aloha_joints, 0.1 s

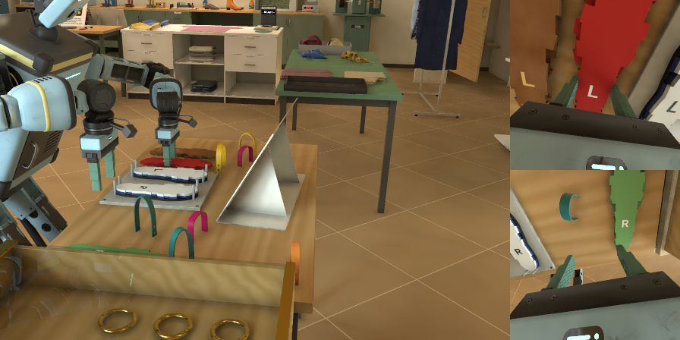R joints 125 73 -95 124 -85 92 -129, 402 -342 162, 0 1 -100, 1 -100 -1, 76. L joints 94 51 -85 122 71 -86 71, 405 211 19, 0 0 -100, 0 -100 0, 59. Torso joints 410. Base. Camera 902 -1458 636, -11 93 -35, 99 12 2
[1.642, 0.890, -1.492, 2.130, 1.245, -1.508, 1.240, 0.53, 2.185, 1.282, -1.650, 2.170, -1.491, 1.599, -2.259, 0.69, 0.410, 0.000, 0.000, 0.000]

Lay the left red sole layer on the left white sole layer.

[1.659, 0.892, -1.477, 2.154, 1.267, -1.531, 1.257, 0.41, 2.186, 1.283, -1.650, 2.171, -1.491, 1.599, -2.260, 0.69, 0.410, 0.000, 0.000, 0.000]
